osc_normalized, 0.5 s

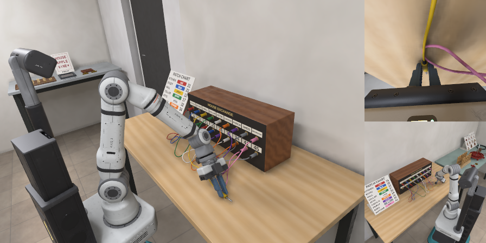R 314 -348 16, -14 -56 -82, 97 -22 -2, 13. Base. Camera -279 -789 682, 63 65 -43, 68 -72 -11

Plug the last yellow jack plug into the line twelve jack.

[0.002, 0.001, 0.205, 0.000, 0.000, 0.000, 1.00, 0.000, 0.000, 0.000]
